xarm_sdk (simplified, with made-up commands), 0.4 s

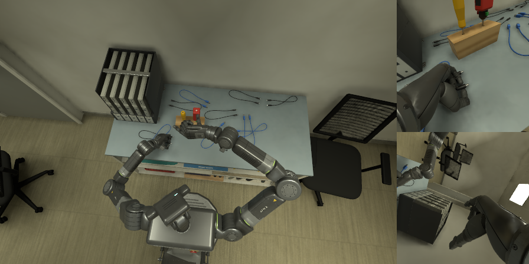R 482 30 460, 78 51 -37, -55 84 0, 72, tips 15 -12 123, 16 106 124, 6 44 74, -10 40 66, -22 39 60. L 510 168 -4, -6 -42 -91, -99 13 0, 6, tips 18 -31 106, 18 -62 108, 6 -43 74, -10 -40 66, -21 -39 60. Base. Camera 99 -58 1354, 35 3 -93, 10 -99 1
right.set_servo_cartesian([482.2, 30.1, 459.9, -179.8, 68.5, -146.5])
right.set_gripper_position(637)
right.move_thumb(15.1, -12.3, 123.0)
right.move_index(15.6, 105.5, 123.8)
right.move_middle(6.0, 43.7, 74.2)
right.move_ring(-10.0, 40.1, 66.4)
right.move_little(-21.5, 39.1, 59.8)
left.set_servo_cartesian([510.1, 168.2, -3.7, 179.9, -25.1, -97.4])
left.set_gripper_position(57)
left.move_thumb(17.6, -31.5, 106.1)
left.move_index(17.8, -62.3, 107.7)
left.move_middle(6.4, -43.4, 74.3)
left.move_ring(-10.0, -40.1, 65.9)
left.move_little(-21.3, -39.1, 59.6)
base.move(0.0, 0.0, 0.0)

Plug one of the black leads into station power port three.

right.set_servo_cartesian([482.4, 30.1, 459.8, -179.8, 68.5, -146.5])
right.set_gripper_position(634)
right.move_thumb(14.9, -12.0, 123.1)
right.move_index(15.7, 105.7, 124.2)
right.move_middle(5.8, 43.3, 73.9)
right.move_ring(-10.7, 40.3, 66.3)
right.move_little(-21.5, 39.2, 60.0)
left.set_servo_cartesian([510.0, 168.0, -8.1, 179.9, -25.1, -97.4])
left.set_gripper_position(2)
left.move_thumb(17.8, -34.8, 105.9)
left.move_index(18.5, -54.6, 107.7)
left.move_middle(6.4, -43.5, 74.4)
left.move_ring(-10.1, -40.1, 66.5)
left.move_little(-20.9, -39.2, 59.7)
base.move(0.0, -0.2, 0.0)
